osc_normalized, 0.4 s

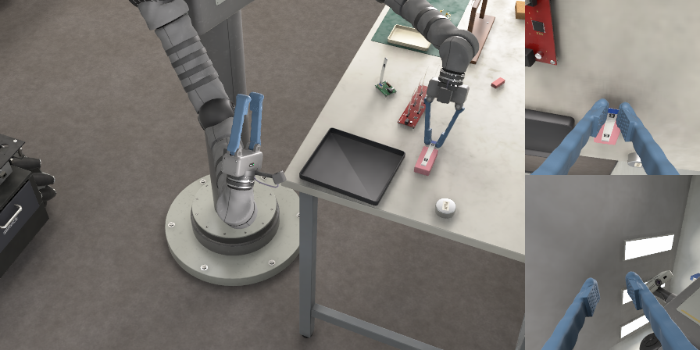R 476 -357 1154, -23 48 85, -8 86 -51, 36. L 698 104 827, 13 -45 -88, 96 28 0, 12. Camera 1344 -1219 2217, -48 49 -73, 74 67 -4

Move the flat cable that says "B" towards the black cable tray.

[0.000, 0.000, 0.000, 0.000, 0.000, 0.000, 0.42, 0.000, 0.006, 0.044, 0.000, 0.000, 0.000, 0.86]
